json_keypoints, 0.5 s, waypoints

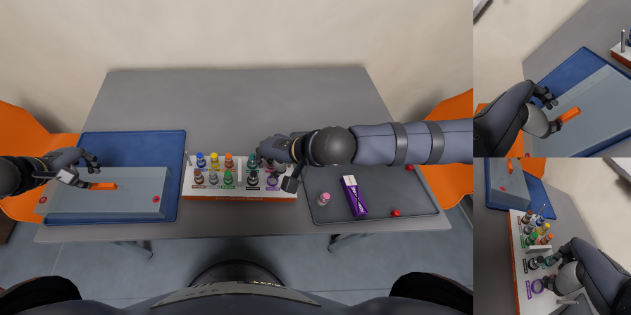R 407 -85 861, 2 1 -100, 66 75 2, 14, tips 15 26 124, 15 68 125, 6 43 72, -10 40 64, -21 39 59. L 386 379 865, 0 0 -100, -100 0 0, 26, tips 15 -26 124, 24 -67 125, 7 -67 126, -10 -40 66, -21 -39 60. Base. Head -1 58. Camera 120 0 1376, 53 -1 -85, -1 -100 0
{"right": {"points": [404.2, -85.9, 981.0, 395.7, -97.7, 860.7, 418.1, -72.4, 861.3], "thumb": [15.4, 26.5, 124.3], "index": [15.1, 67.5, 125.4], "middle": [6.3, 43.2, 72.5], "ring": [-9.6, 40.0, 63.6], "little": [-21.3, 39.3, 58.6]}, "left": {"points": [385.8, 379.6, 985.0, 362.8, 379.5, 865.0, 408.7, 379.4, 865.0], "thumb": [15.2, -26.1, 124.5], "index": [24.1, -66.8, 125.4], "middle": [6.9, -67.1, 125.5], "ring": [-9.8, -40.0, 65.7], "little": [-21.4, -38.8, 59.5]}, "base": [0.0, 0.0, 0.000], "head": [-0.009, 1.008]}

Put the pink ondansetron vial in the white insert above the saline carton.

{"right": {"points": [360.0, -258.7, 940.9, 349.6, -271.5, 820.8, 372.0, -246.1, 821.0], "thumb": [15.6, 26.2, 124.3], "index": [14.7, 67.2, 125.4], "middle": [6.1, 43.2, 73.5], "ring": [-9.6, 40.0, 64.9], "little": [-20.9, 39.2, 59.0]}, "left": {"points": [385.4, 378.8, 985.2, 362.5, 378.8, 865.3, 408.4, 378.7, 865.2], "thumb": [15.4, -25.5, 124.5], "index": [24.1, -66.9, 125.4], "middle": [6.8, -66.8, 125.6], "ring": [-9.8, -40.1, 65.8], "little": [-21.2, -38.8, 59.5]}, "head": [-0.011, 1.008]}
